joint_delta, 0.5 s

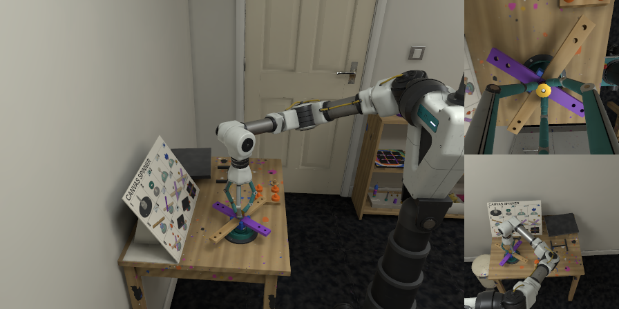R joints 58 32 -60 84 -119 97 76, 555 -115 89, 0 0 -100, -84 55 0, 22, tips 0 -14 198, 18 5 199, -13 14 199. Torso joints 436. Base. Camera 506 871 900, 7 -86 -50, -100 -7 0

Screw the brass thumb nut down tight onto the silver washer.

R489497519500490511638485t500519494i466499488m521470486 B500500500
